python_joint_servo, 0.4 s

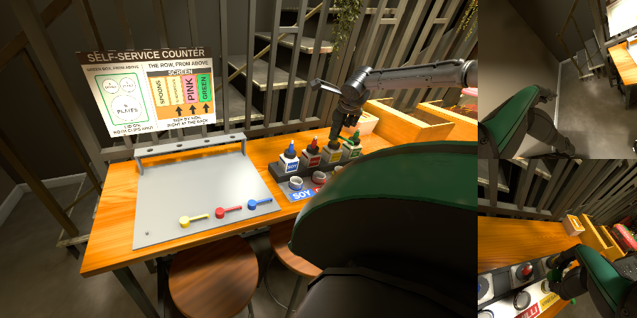R joints 42 120 -64 97 75 -52 72, 269 -722 183, 2 1 -100, 26 -97 -1, 20, tips 15 29 124, 24 64 125, 6 64 125, -10 43 56, -22 42 51. L joints 22 118 24 99 118 -92 19, 325 375 537, 0 0 -100, -100 0 0, 96, tips 15 12 123, 21 -106 124, 4 -106 125, -13 -107 122, -28 -104 102. Torso joints 399. Base. Head -45 36. Camera 67 -62 523, 57 -57 -59, -71 -71 1
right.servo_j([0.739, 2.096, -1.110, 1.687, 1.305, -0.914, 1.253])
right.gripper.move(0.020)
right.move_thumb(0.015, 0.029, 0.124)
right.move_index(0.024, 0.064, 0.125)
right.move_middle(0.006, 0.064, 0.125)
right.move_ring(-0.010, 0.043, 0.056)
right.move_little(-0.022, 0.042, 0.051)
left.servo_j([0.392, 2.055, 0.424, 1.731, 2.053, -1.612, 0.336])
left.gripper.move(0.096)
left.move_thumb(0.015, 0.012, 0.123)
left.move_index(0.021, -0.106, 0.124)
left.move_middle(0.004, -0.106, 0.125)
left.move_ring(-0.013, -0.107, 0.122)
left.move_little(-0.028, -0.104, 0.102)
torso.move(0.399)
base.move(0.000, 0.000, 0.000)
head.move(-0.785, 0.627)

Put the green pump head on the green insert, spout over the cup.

right.servo_j([0.705, 1.930, -1.036, 1.257, 1.362, -0.984, 1.112])
right.gripper.move(0.005)
right.move_thumb(0.018, 0.049, 0.117)
right.move_index(0.022, 0.052, 0.122)
right.move_middle(0.006, 0.056, 0.122)
left.servo_j([0.392, 2.056, 0.424, 1.731, 2.053, -1.612, 0.336])
